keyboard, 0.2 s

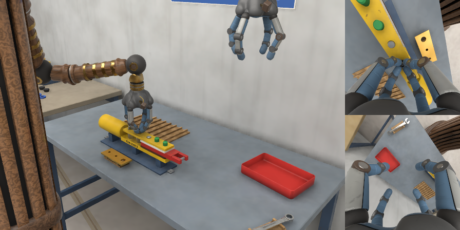R 253 211 1030, 0 100 0, -71 0 71, 102, tips 0 -61 179, 61 0 179, 0 61 179, -61 0 179. L -149 599 1294, 0 100 -1, -45 -1 -89, 12, tips 0 16 179, 16 0 179, 1 -16 178, -16 0 178. Base. Camera 735, 0 38 92, 100 0 0

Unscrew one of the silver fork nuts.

L> q24 x12
